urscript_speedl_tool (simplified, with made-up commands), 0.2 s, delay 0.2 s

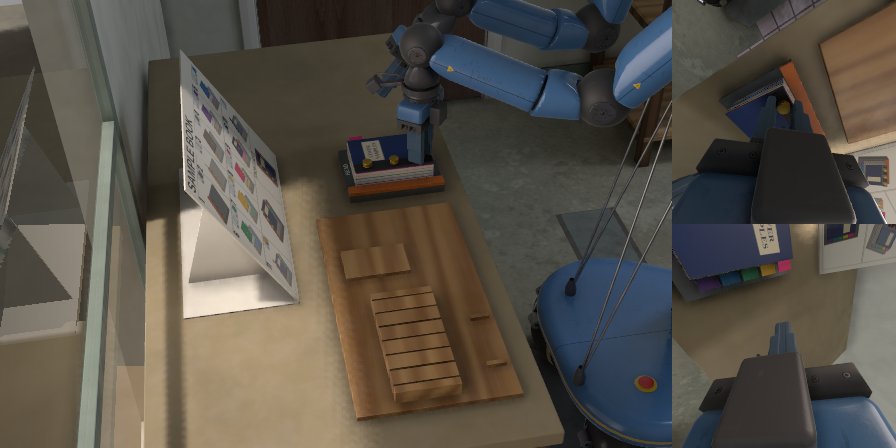R 46 1000 1604, -63 76 -15, -76 -64 -11, 0. L 108 1034 1434, 0 100 0, -50 0 -87, 24. Base. Camera 1109, -3 64 77, 100 5 0

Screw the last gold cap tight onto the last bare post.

right: speedl(in_tool([0.000, 0.000, 0.000, 0.00, 0.00, 0.00]), a=5)
right: rq_move(255)
left: speedl(in_tool([-0.003, 0.003, 0.003, 0.00, 0.00, 0.17]), a=5)
left: rq_move(255)
set_base([0.000, 0.000, 0.00])
